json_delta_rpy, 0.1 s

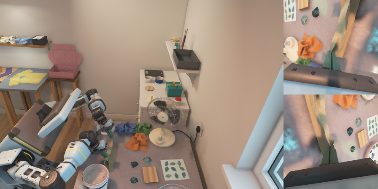R 581 -77 98, 46 14 -88, 88 1 47, 2. L 591 106 97, 47 -14 -87, -88 1 -47, 2. Base. Camera 786 -988 1129, 0 86 -52, 100 3 6

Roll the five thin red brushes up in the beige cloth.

{"right": {"position": {"x": -6.2, "y": -0.2, "z": 0.8}, "rotation": {"roll": 0.2, "pitch": -2.0, "yaw": 0.0}, "grip": 0.03}, "left": {"position": {"x": -6.7, "y": 0.1, "z": 0.8}, "rotation": {"roll": -0.1, "pitch": -2.0, "yaw": 0.0}, "grip": 0.03}}
